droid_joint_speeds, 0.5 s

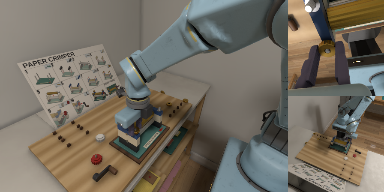R joints -74 39 -67 119 29 63 144, 439 185 933, 0 0 -100, 0 -100 0, 26. Torso joints 477. Camera 207 479 1277, 50 -69 -52, -81 -59 2

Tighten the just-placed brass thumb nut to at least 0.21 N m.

[0.06, -0.06, 0.09, 0.00, -0.05, -0.09, -0.23, 0.49, 0.000]
